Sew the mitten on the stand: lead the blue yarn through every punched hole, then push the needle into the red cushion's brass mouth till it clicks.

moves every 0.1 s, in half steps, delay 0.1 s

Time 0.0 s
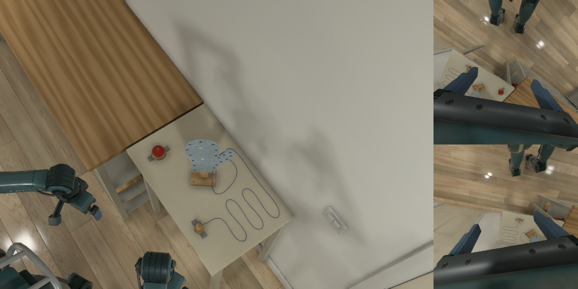C565 R472812294500600500413500550110e466793228 L411826347500600501414499551110e338789345

hold
B502502497
B509506489
B518512479
B527517468
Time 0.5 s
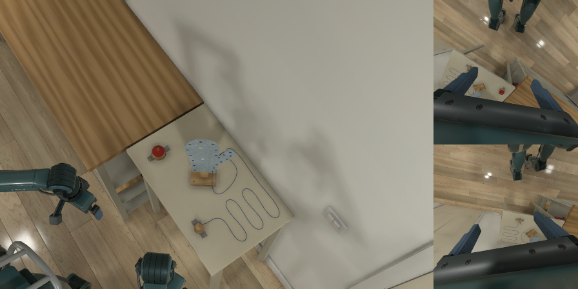C565 R473812294500600501415500553110e464793229 L413826350500600501416499554110e340789350

B536522458
B543526449
B548530443
B552532438
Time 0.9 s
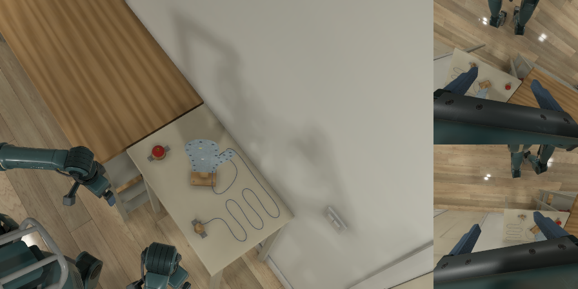C565 R475812300500600500422500562110e460793234 L423826361500600501423499563110e348789367

B555533435
B557533434
B556533435
B553532437
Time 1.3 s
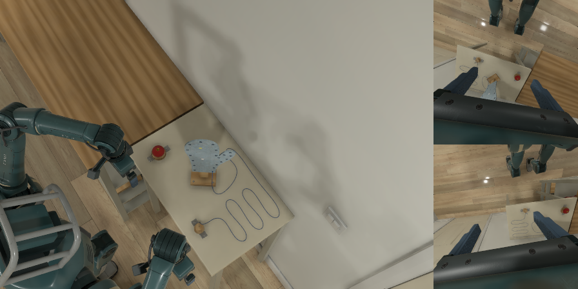C565 R481812308500600500437500577110e451793248 L442826379500600501438499578110e373789403

B549530441
B544526448
B537523456
B529518465
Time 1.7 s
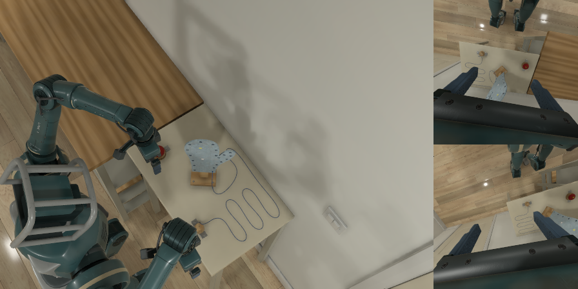C565 R485812312500600500448500586110e448793256 L457826388500600501450499586110e390789420

B519513476
B510507487
hold
hold
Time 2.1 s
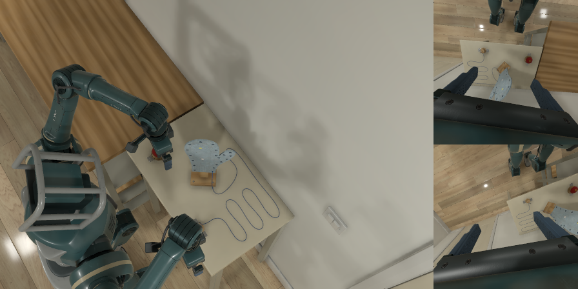C565 R487812313500600500454500589110e446793261 L464826391500600501455499589110e401789429

hold
hold
hold
E502500
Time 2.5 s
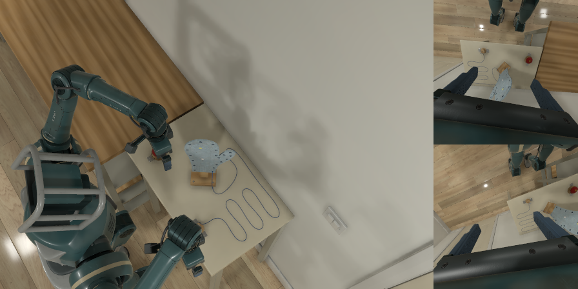C565 R487812313500600500454500589110e446793261 L464826391500600501455499589110e401789429

E518499
E542497
E564496
E566496
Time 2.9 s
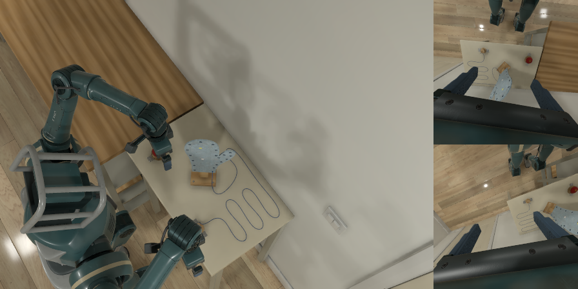C565 R487812313500600500454500589110e446793261 L464826391500600501455499589110e401789429

E548497
hold
hold
hold
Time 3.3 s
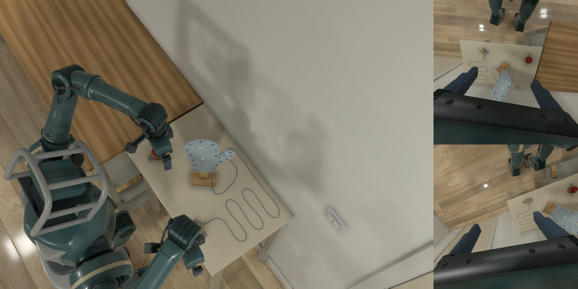C565 R487812313500600500454500589110e446793261 L464826391500600501455499589110e401789429

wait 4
R501502498500502500500
R505504492501504498500
R511508483504510498500
R516512472507516497500
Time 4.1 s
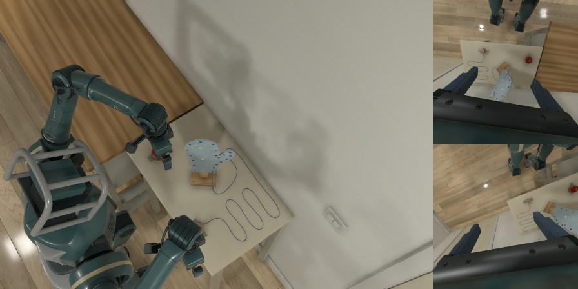C565 R488812312501600501455500590110e446794259 L464826391500600501455499589110e401789429

R521518464508520498500e492518468
R526526457509524497500e490524465
R529534452511528498500e490532457
R532544447513532499500e493540452
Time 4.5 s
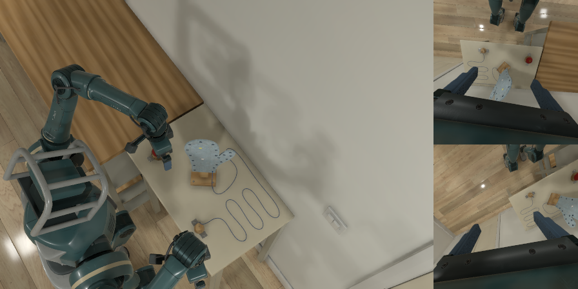C565 R493817304504600507470495595110e444799252 L464827391500600501455499589110e401789429

R534552444513534499500e493546448
R536564445514536500500e495556446
R537574450518536502500e499564447
R538586460519534503500e503572447
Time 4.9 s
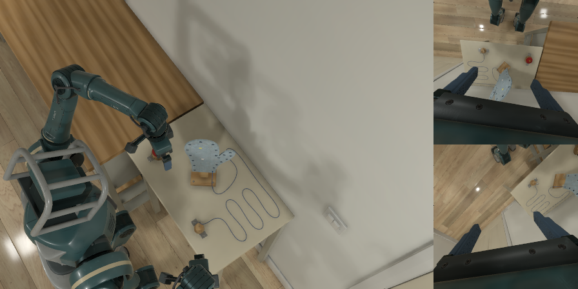C565 R500829293506598516495484599110e444810241 L464826391500600501455499589110e401789429

R537594472518532505500
R534602489517530507500
R531608508517526507500e523588465
R526612529519522508500e535596473
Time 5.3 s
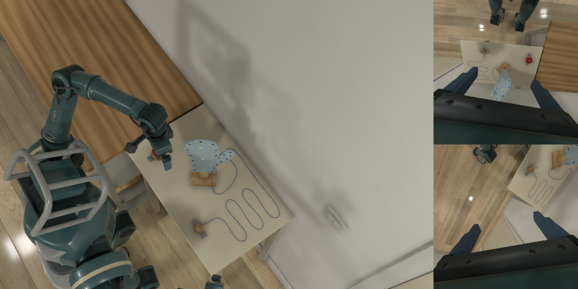C565 R508849288508596528519471594110e447827232 L464826391500600501455499589110e401789429

R521610552519516508500e541592484
R516606575518510509500e548584496
R506598593514502507500e556582506
R497590603512496503500e564578516
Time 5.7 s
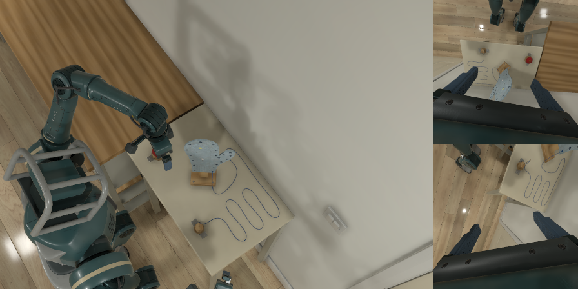C565 R512872300505591541530460586110e457846230 L464826391500600501455499589110e401789429

R491580609510490499500
R485570610505482496500e569558538
R482564608498476492500e572548547 Le501496503
R480558604494470487500e574536555
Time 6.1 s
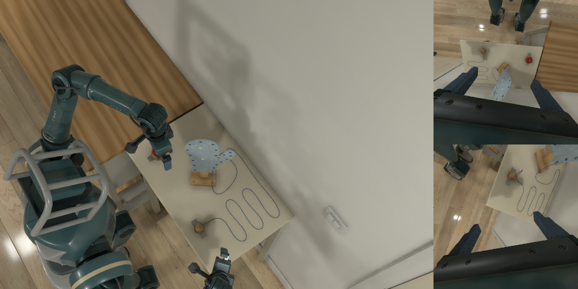C565 R510887320502589545524455586110e468857235 L464826391500600501455499589110e401788429

R477548597492466480500e568520557
R476542587489464476500e564510563
R476534580488464475500e559496563
R476532573487464472500e554490567
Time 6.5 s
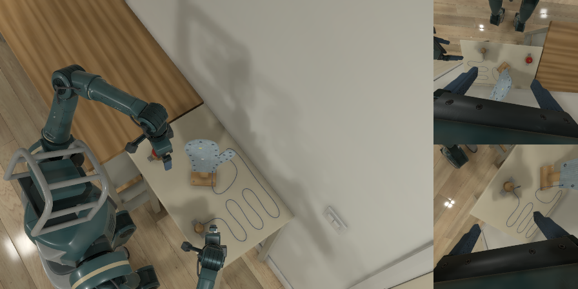C565 R506898340503591541497459591110e483862248 L464826391500600501455499589110e401789429

R479526565487466472500e548484562
R480522556487468472500e542476561
R480518549488468471500e534472561
R483514541488470471500e528470556
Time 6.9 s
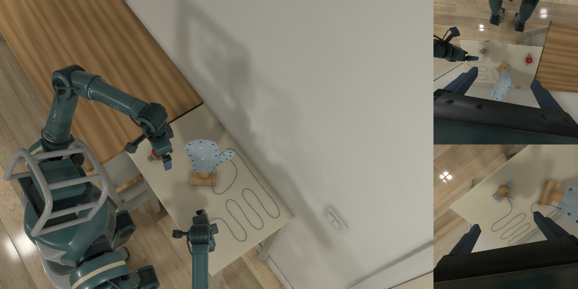C565 R500904356514594533464474590110e495857265 L464826391500600501455499589110e401789429

R488512533489474473500e523470553
R491510528489476476500e518472545
R493508522492480480500e513472539
R495506516492484483500e510478533
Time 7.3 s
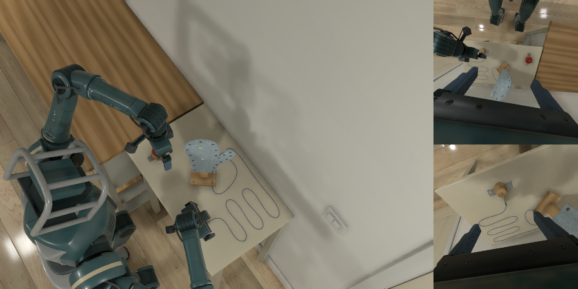C565 R498907363525592529444490582110e499851275 L464827391500600501455499589110e401789429

R495504511493486486500e507478526
R496504509495490490500e505484522
R498502506497494493500e503492514
R499500502499496497500
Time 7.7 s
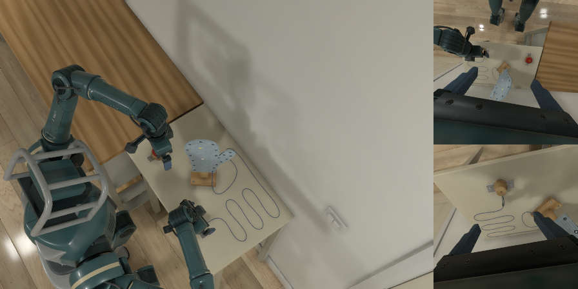C565 R497908365532591527437499577110e500848279 L464826391500600501455499589110e401789429

R500500500
hold
hold
hold
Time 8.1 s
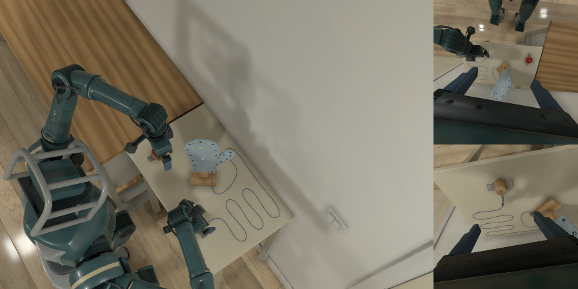C565 R497908365532591527435500576110e500848279 L464826391500600501455499589110e401788429

hold
L502500504496500499500
L505500510489500498500
L506500520481500497500
L509502530474500495500
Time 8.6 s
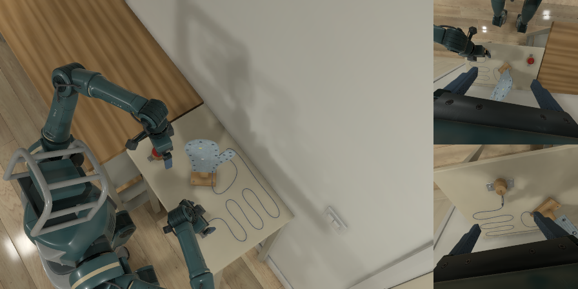C565 R497908365532591527436500576110e500848279 L465826393501600493455506589110e400790433

L513502539466498494500e487530561
L514502548459496493500e481536569
L515504558454494489500e475546579
L517506566451492487500
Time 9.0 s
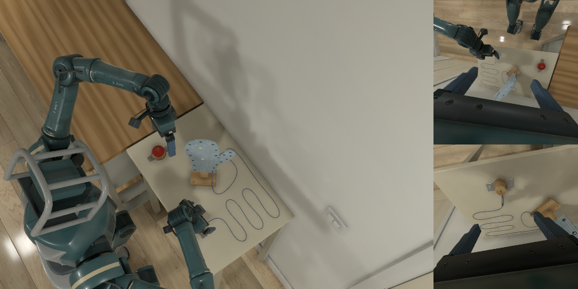C565 R497908365532591528436499576110e500848279 L468827403507594466454533582110e396798448

L517510576449488486500
L515512584451484484500
L511516589452480483500e446576575
L508520594453478481500e440578566
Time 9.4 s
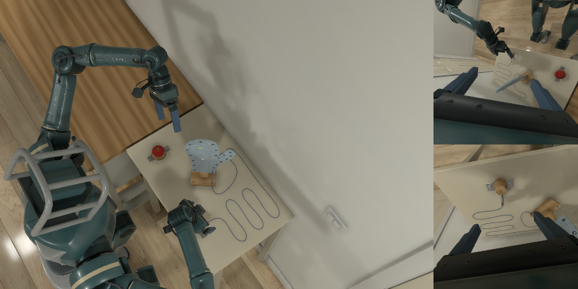C565 R497908365532591528436499576110e500848279 L471829420522574437452565559110e388813465

L503524598454476482500e437580557
L499528597458474484500e437578545
L494530594462472485500e436574535
L491530587468474486500
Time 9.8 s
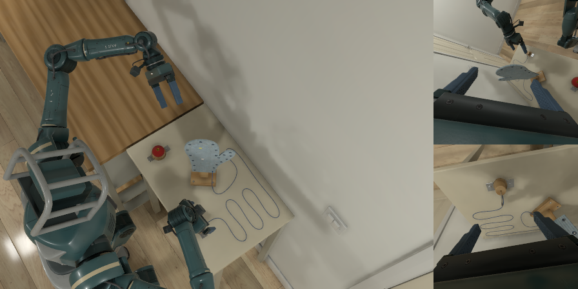C565 R497908365532591527436499576110e500848279 L471835440543548424453584526110e374829475

L487528578474476488500
L489526564479478491500
L489522550486482493500
L493516533491488496500
